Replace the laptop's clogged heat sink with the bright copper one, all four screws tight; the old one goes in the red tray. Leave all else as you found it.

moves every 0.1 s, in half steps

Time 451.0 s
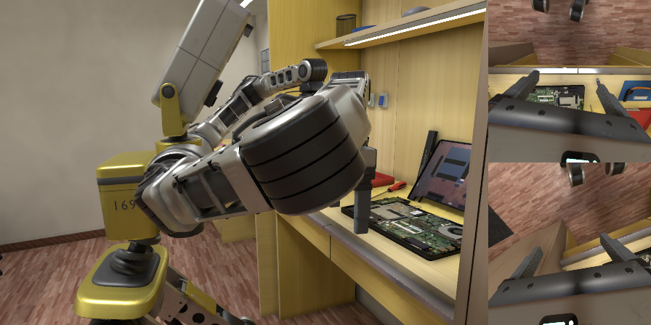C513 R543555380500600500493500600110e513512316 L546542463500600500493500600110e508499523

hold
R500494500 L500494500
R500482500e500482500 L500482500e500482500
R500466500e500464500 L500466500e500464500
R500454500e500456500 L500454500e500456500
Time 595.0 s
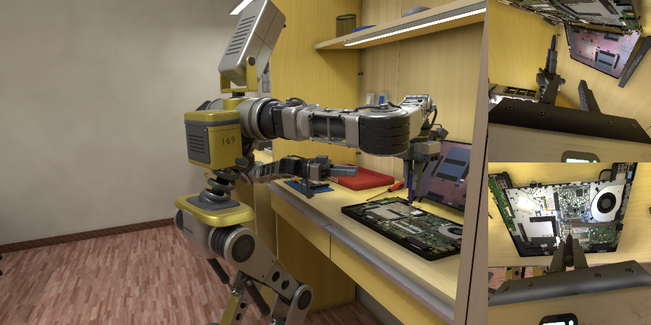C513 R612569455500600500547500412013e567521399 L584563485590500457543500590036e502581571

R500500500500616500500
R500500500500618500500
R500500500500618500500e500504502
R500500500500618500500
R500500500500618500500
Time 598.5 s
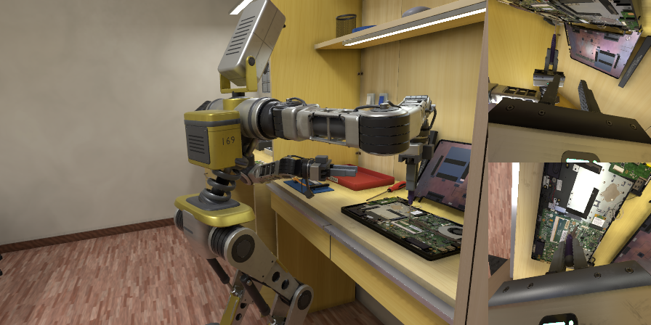C513 R611569455500600500554500584013e567520399 L584563485590500457543500590036e502581571

R500506498502380500500e496506501
R502506500500380500500
R502506500500378500500
R502506500500378500500
R500506500500380500500e496506499
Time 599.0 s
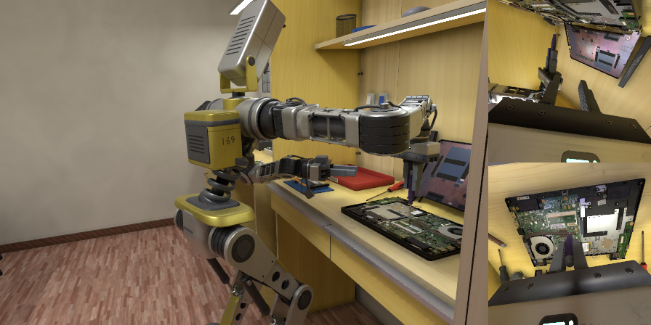C513 R612569455500600499448500585013e567520399 L584563485590500457543500590036e502581571

R500506500500380500500
R502506500502380500500
R502506500502380500500
R500506500502378500500
R500506500500378500500e496506499
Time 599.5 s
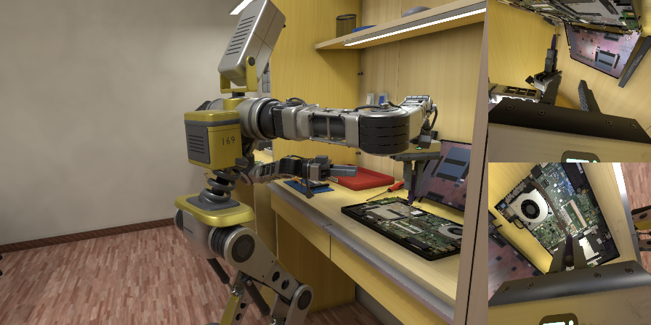C513 R612569455500600500401500490013e567520399 L584563485590500457543500590036e502581571

R500506500500380500500
R500506500500380500500
R500506500502380500500
R500506500502380500500
R500506500500380500500e500502502
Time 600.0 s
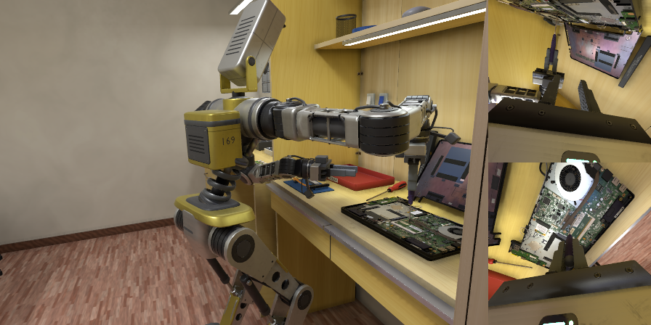C513 R612569455500600500465500406013e567520399 L584563485590500457543500590036e502581571

R500506502500378500500
R500506500500378500500
R500506500500380500500
R500506500500388500500e498506502
R500506500500428500500
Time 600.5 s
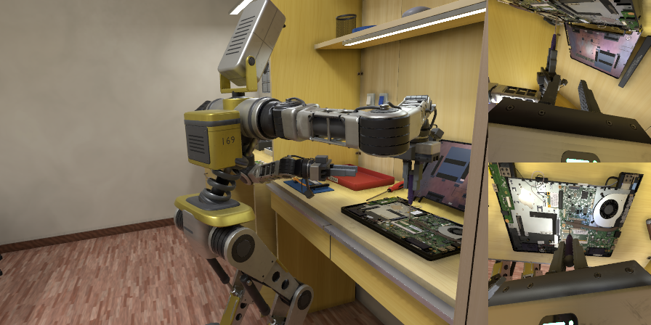C513 R612569456500600500564500423013e567521399 L584563485590500457543500590036e502581571

hold
R500500500
R500496500500506500500
R500494500500548500500
R500496500500592500500
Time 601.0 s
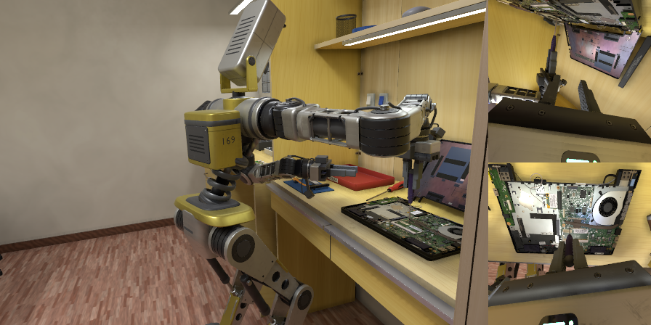C513 R612568456500600500547500412013e567521399 L584563485590500457543500590036e502581571

R502500498500612500500
R502500498500618500500
R500500500500618500500e500506502
R500500500500618500500
R500500500500618500500
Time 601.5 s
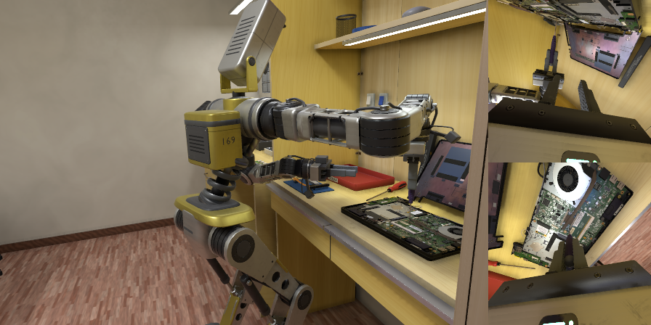C513 R612568455500600500441500419013e567521399 L585563485590500457543500590036e502581571

R498500500500618500500
R498500500500618500500
R500500500500618500500e500504502
R500500500500618500500
R500500500500618500500
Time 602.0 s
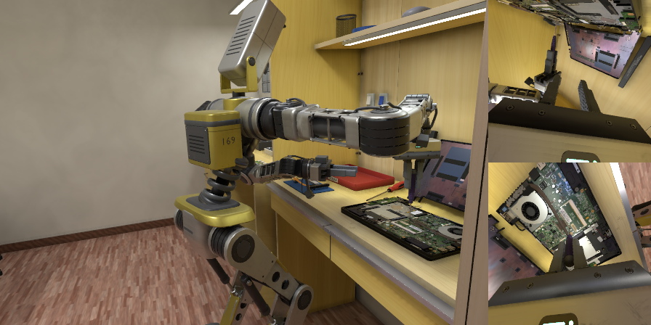C513 R612568455500600500402500518013e567521399 L585563485590500457543500590036e502581571

R500500500500618500500
R500500500500618500500e500502502
R500500502500618500500
R500500502500618500500
R500500500500618500500
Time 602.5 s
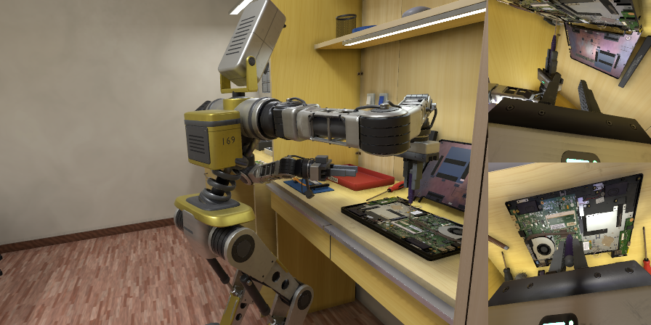C513 R612568455500600500473500596013e567520399 L585563485590500457543500590036e502581571

R500500500500618500500e498504500
R500500500500618500500
R500500500500618500500
R500500500500618500500
R500500500500618500500e498504502
